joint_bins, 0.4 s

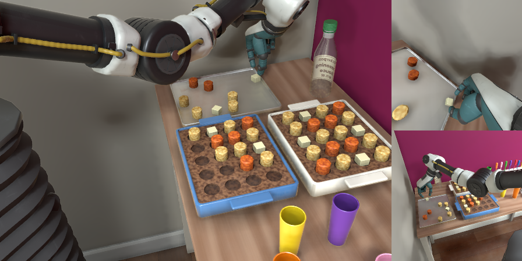R joints 61 13 46 39 -80 -57, 675 -280 45, 0 0 -100, 67 74 0, 17, tips 15 25 124, 15 69 125, 6 43 74, -10 40 66, -21 39 59. Torso joints 259. Base. Camera -72 -613 487, 64 46 -61, 53 -84 -8

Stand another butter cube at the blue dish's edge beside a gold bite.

133 126 106 128 139 117 13 128 136 128 128 120 128 128 128 128 128 128 128 128 128 128 128 128 128 128
